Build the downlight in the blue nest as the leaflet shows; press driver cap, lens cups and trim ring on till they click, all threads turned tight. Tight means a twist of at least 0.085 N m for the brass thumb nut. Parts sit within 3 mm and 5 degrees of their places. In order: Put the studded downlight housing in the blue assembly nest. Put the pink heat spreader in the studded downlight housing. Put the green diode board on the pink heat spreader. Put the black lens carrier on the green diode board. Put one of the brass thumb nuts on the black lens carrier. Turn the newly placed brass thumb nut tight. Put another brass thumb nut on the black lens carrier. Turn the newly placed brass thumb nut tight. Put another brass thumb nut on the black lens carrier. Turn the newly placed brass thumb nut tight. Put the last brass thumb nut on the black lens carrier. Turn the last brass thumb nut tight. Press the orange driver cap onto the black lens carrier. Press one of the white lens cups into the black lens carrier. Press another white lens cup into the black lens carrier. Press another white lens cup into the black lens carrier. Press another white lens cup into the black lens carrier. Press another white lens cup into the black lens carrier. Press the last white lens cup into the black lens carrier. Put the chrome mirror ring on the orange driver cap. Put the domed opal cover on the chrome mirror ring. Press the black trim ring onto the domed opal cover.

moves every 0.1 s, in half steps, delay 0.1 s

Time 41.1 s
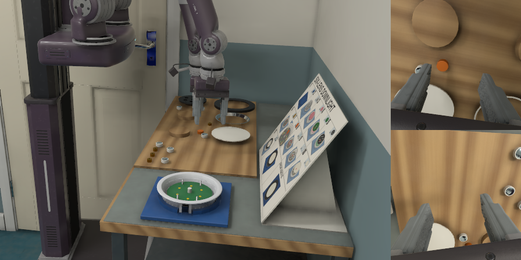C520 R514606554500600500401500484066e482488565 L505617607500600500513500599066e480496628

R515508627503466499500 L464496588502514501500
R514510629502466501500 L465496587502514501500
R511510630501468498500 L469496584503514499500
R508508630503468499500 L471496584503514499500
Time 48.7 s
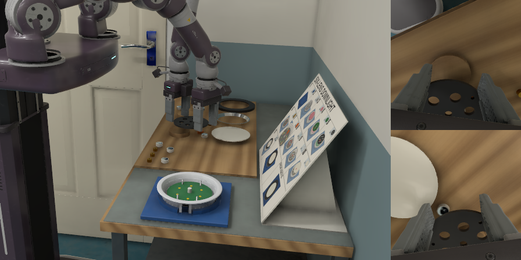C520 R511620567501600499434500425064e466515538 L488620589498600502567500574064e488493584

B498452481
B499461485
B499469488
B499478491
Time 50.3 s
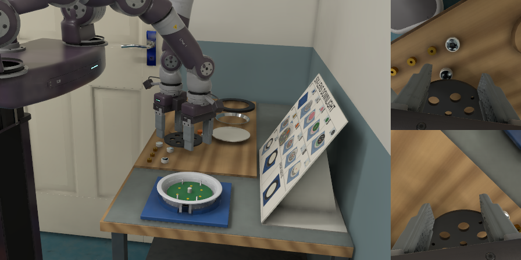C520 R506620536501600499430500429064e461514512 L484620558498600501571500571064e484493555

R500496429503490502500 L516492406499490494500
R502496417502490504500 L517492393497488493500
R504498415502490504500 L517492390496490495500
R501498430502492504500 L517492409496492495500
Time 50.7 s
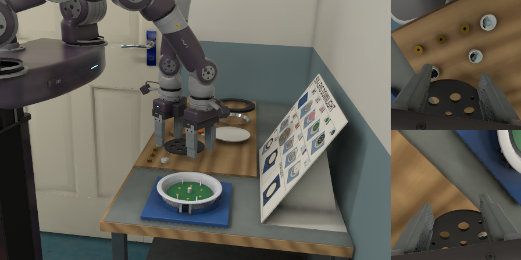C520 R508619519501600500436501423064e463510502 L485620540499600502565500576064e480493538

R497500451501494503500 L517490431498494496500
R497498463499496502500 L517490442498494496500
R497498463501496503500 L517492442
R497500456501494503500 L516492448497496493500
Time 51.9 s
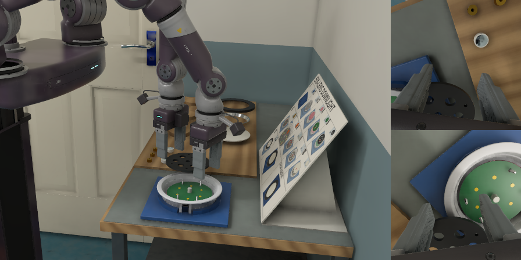C520 R510619494500600500445500417063e466508488 L487619522501600499559500581063e478492527

L500498500
hold
hold
L501498498498500499500
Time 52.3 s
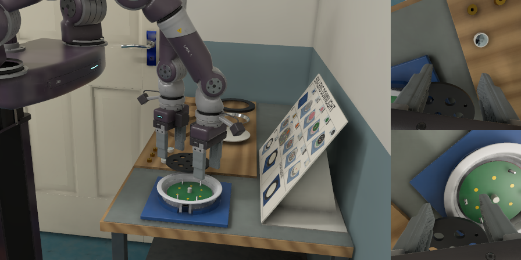C520 R510619494500600500445500417063e466508488 L487619522501600499559500580063e478492527

R494498501
R493498500500502500500 L501498498498502499500
R492500502500506500500 L502498497498504499500
R491500504500510500500 L505498496498510499500
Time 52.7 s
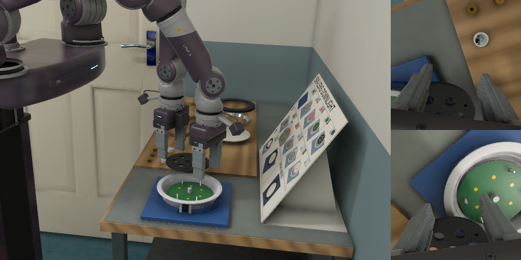C520 R510619494500600500443500418063e466508488 L488619522501600499561500579063e478492528

R489498503502516501500 L507498497498514499500
R487498501502520501500 L508496498498516499500
R487498501500520500500 L507496497498516499500
R488498504499520502500 L507498497498516499500
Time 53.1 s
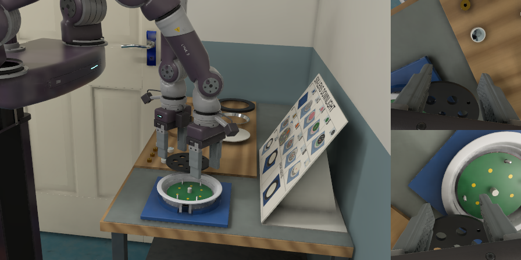C520 R509619494501600500432501427063e465507488 L489619521500600499570501571063e478492528

R488498504501520503500 L507498497498516499500
R491500504502516501500 L507498497499514497500
R491500504502512501500 L505498496499510497500
R491498504501508503500 L503498495498508499500
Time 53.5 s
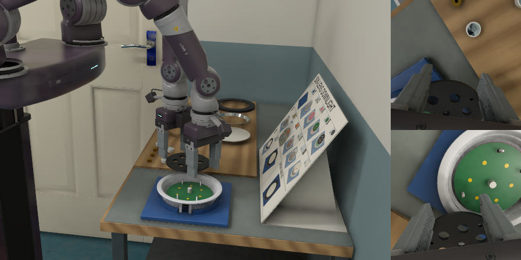C520 R508619495501600500423501436063e465507489 L489619521500600499578501563063e478493528

R492498502499506502500 L505498496498506499500
R493498503 L504498498
R494498506 L503496495
R493498507 L504496493
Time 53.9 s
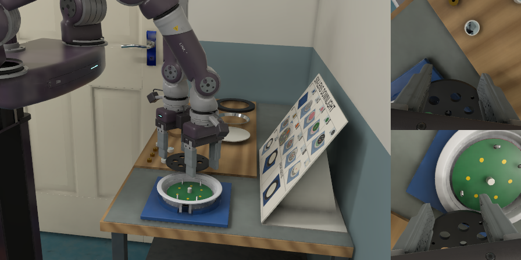C520 R507619495501600500421500439063e465507489 L489619521499600499579501561063e478493529

R491500506502500501500 L505498492
L506496490499500497500
L508496491
R494498506
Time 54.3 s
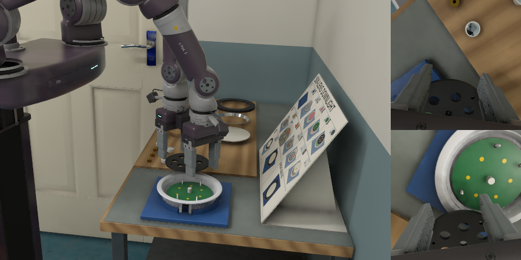C520 R507619496501600499421501439063e465506489 L489620521498600500579501561063e478493528

hold
hold
R496500500502496501500 L505494480498496496500
R499500490502490501500 L504494467498490496500
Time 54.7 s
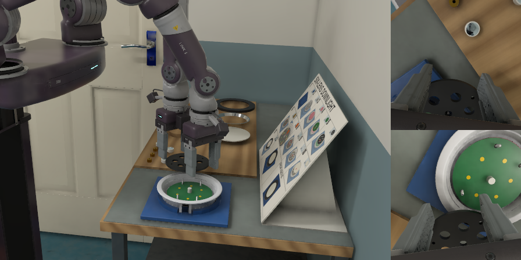C520 R508619495502600499422501437064e465506489 L489620520498600501578501562063e478493527

R502498478501484503500 L503496450496482495500
R506498468502478504500 L502496436496476495500
R505500461503472502500 L502496426498474496500
R505502461502470501500 L500496420497472498500
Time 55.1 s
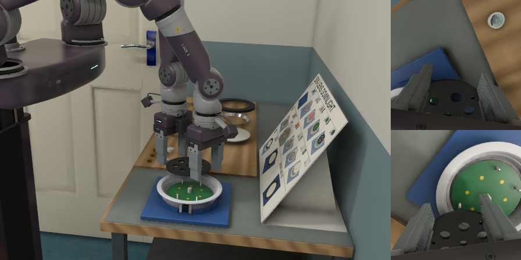C520 R510619488501600500434501425064e466507484 L488620509499600501567500574064e474495521

R504502460501472503500 L500496420495470497500
R504500463501472503500 L502494421493472496500
R500504469501476503500 L503498431495476497500
R498510477502480501500 L505502442495480497500
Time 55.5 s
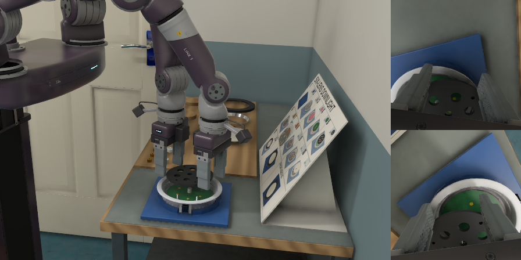C520 R513619479501600499451500413064e467509479 L487620495499600501549499587064e469498514

R495512490503488502500 L505506461495490497500
R492510497 L508504476493496496500
R491506504501500503500 L508500486
hold
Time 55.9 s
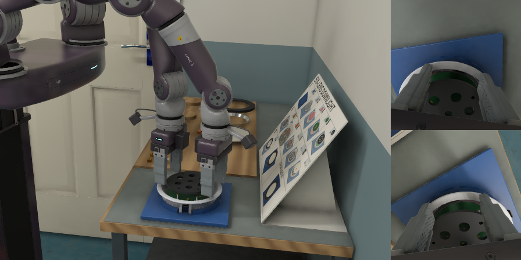C520 R514621477502600500457500410064e467511478 L487622491499600501544500590064e469500512

hold
hold
R488504504 L505498492
R487508501 L505500492
R487510501 L504502493498504496500
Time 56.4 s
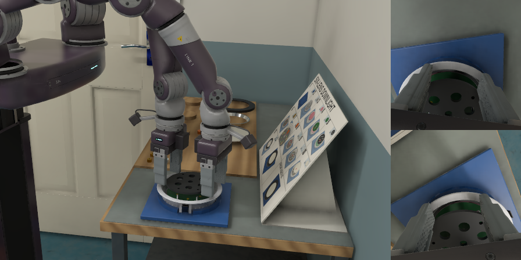C520 R514622477502600499457500410064e467511478 L487622491499600500544500590064e469500512

R489510503502502504500 L504502493
hold
L506498494
R491500504
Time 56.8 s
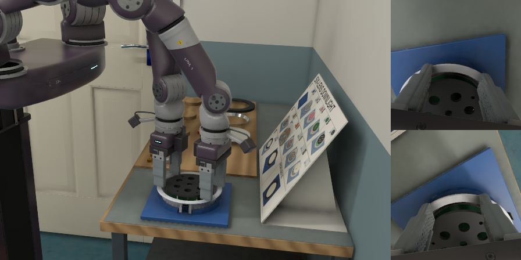C520 R513623476501600500456500410064e468512477 L487623491499600501545500589064e468501511

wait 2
R493500503 L503496495
L502496497
R496500502 L501496498
L498496499
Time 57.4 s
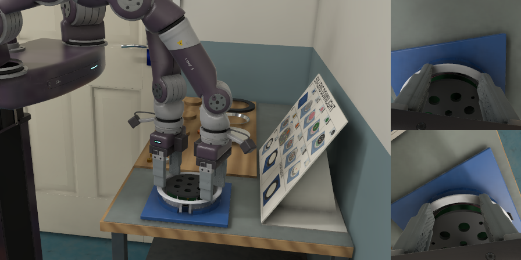C520 R513623476501600500456500410064e468513477 L487623491500600500545500589064e468501511

R499496502 L498494499
R500492500500502500508 L497492501498500499509
R503478499 L493478503
R503460499 L490462505
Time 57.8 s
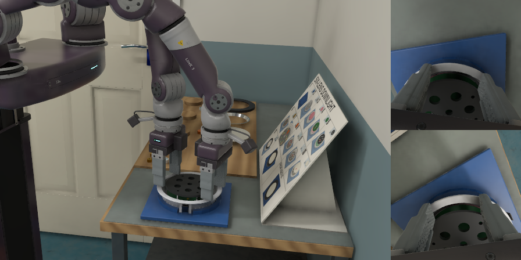C520 R514622476500600500455500411072e468511477 L487622491500600499545501589072e468499512

R503450499 L492450505
R503448499 L493450503
R500466500 L496468502
hold
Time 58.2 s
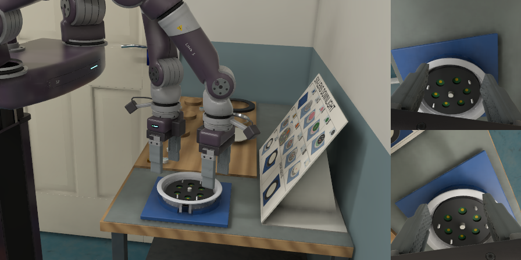C520 R515612475501600500455500411072e466504477 L485612491501600499545501589072e465491514

L499498502
hold
hold
hold
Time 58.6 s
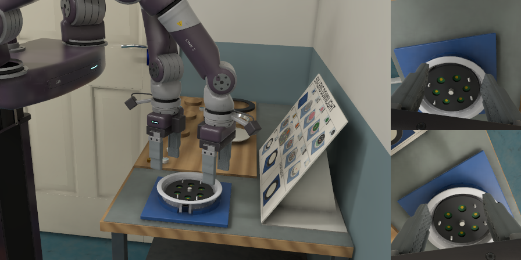C520 R515612475500600500455500411072e466504477 L485612491500600499545501589072e465491514

hold
R498498503 L498498503
hold
hold
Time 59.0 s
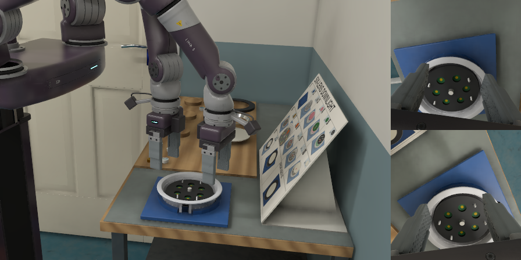C520 R515612476500600500455500411072e466504477 L485612491500600499545501589072e465490514

hold
L501498517
R496498502500502500462 L507496538
R489500514500510500500 L514492565
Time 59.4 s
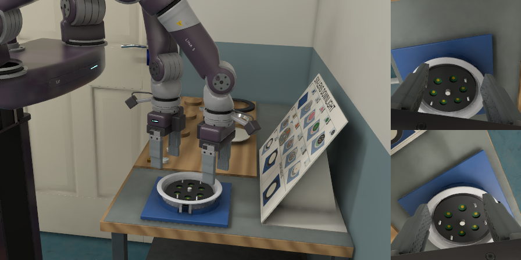C520 R514612476500600500455500411070e466504477 L486611495500600499545501589072e466489516

R478502528500524500500 L518490589
R461506551500544500500 L521490603
R445510569500562500500 L522490608
R437512579500570500500 L523490611
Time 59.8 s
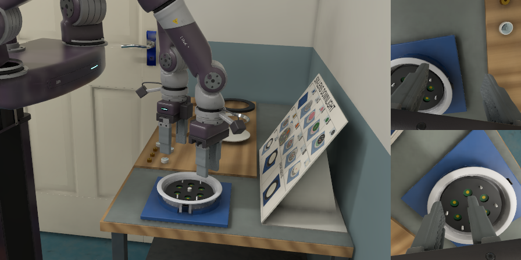C520 R507614486501600500429500429034e464501483 L491610516500600499545501589072e473485529

R432514583502574501500 L524490612
R431514584502578501500 L522490613
R431514584502578501500 L522490613
R432514583502576501500 L523490611
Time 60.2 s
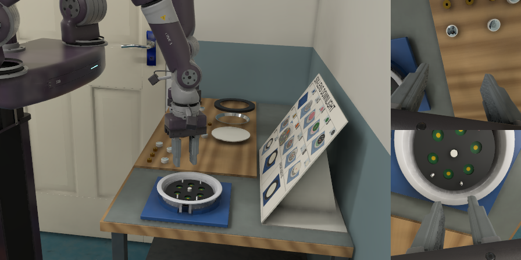C520 R493617504501600499402501479034e459499495 L496608540500600498545502589072e480482546

R432514583502576501500 L524490609
R431514584502578501500 L523490611
R431514584502578501500 L523490611
R433514581502574501500 L523488611
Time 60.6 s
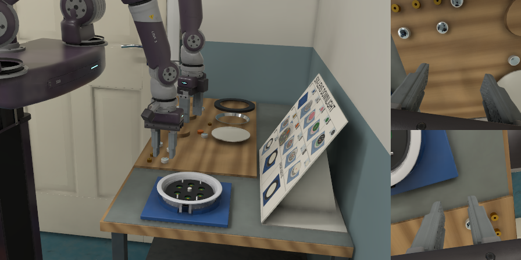C520 R478621522501600499407501537034e452499509 L501606564500600498545502589072e482480565

R438512572502566501500 L522488608
R452508555502552501500 L522490605
R468506536502534501500 L521490598
R484502518502516501500 L517492574
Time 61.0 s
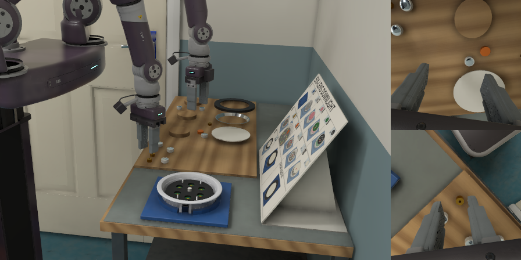C520 R469623535500600499428501570034e447501519 L506604586500600498545502589072e482480581

L510494549
L504496524
hold
hold
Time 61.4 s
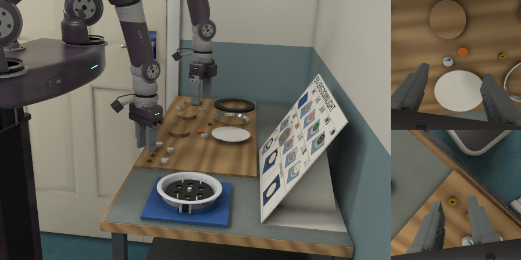C520 R468623535500600499430501571034e446501519 L508603593500600499545501589072e481481585

hold
hold
hold
R498500496 L498496496
hold
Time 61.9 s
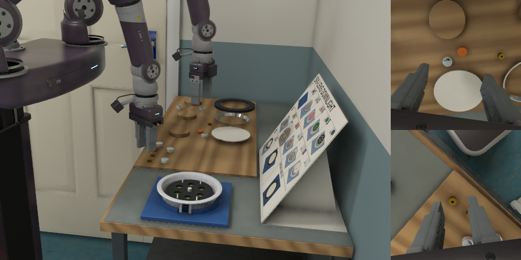C520 R468623535500600499429501571034e446501519 L508603593500600499545501589072e481481585

hold
R498498499
L498498499
R498500499500500500490
R499510497
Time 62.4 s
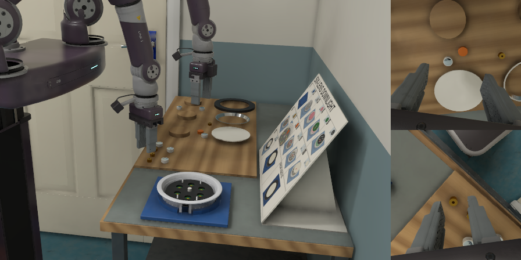C520 R468623535500600499429501571025e446501519 L508603593500600499545501589072e481481585

R500522493
R500530493
R499532494
R499526497
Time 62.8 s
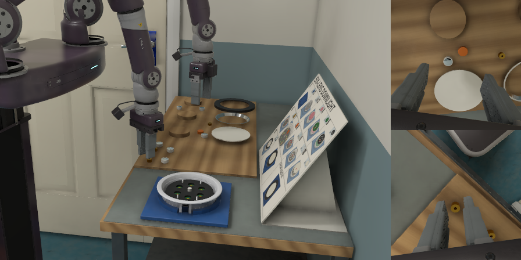C520 R469629534500600499429501571024e448507519 L508603593500600499545501589072e481481585

R498516499
R498506499
hold
hold
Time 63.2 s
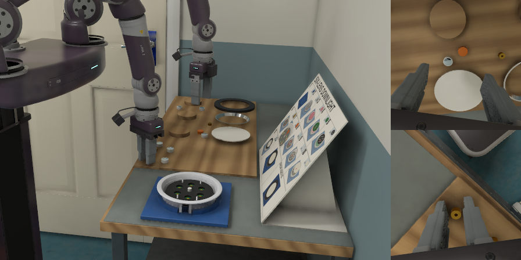C520 R469632534500600499429501571024e449509520 L508603593500600499545501589072e481481585

R498498499501500498483
hold
hold
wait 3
R499490497
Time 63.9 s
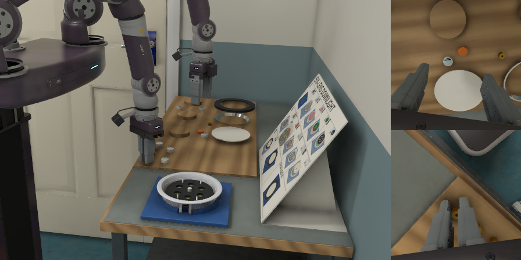C520 R469632534500600499429501571013e449509520 L508603593500600499545501589072e481481585

R500478493
R508466479
R519458458500502500500
R534460434500508500500
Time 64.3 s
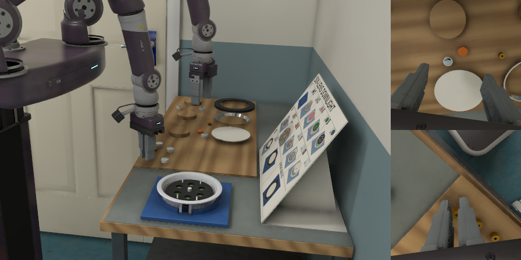C520 R470626531501600500430501571013e449503515 L508603593500600499545501589072e481481585

R545470413499514502500
R552482401499524502500
R556492396498530499500
R555498393498534499500
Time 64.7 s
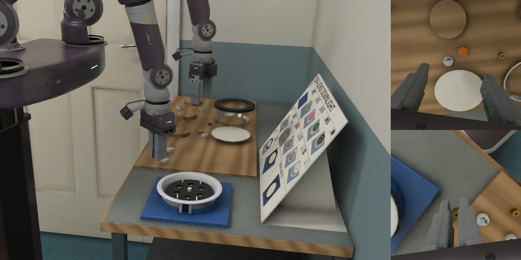C520 R481621512500600501440499580013e456499500 L508603593500600499545501589072e481481585

R556500391498536499500
R556502391497536498500
R556500391497536498500
R551502400498534499500
